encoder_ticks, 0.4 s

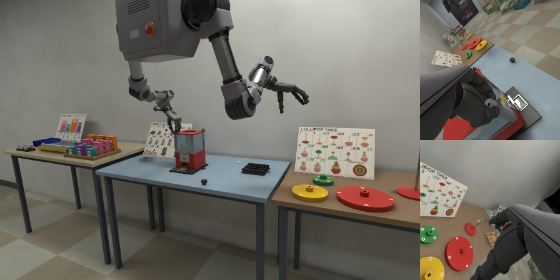R joints 5 12 122 146 92 -150, 479 -353 433, 5 -38 -92, 70 -64 30, 96, tips 15 -12 123, 26 105 124, 5 106 125, -16 106 122, -40 102 103. L joints 24 30 61 63 -95 -100, 460 431 268, 0 1 -100, -6 100 1, 13, tips 17 -34 123, 22 -60 124, 5 -64 125, -12 -43 56, -28 -40 51. Torso joints 775. Base. Camera -695 -764 524, 77 60 -20, 61 -79 -4
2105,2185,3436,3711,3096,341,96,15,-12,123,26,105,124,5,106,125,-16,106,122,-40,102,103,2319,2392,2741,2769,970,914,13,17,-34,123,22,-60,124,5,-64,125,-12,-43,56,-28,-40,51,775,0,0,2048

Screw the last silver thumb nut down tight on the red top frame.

2107,2185,3436,3710,3096,341,96,15,-12,123,26,105,124,5,106,125,-16,106,122,-40,102,103,2320,2392,2741,2768,970,914,0,9,-59,112,21,-51,120,5,-49,118,-12,-42,56,-27,-40,51,775,0,0,2048
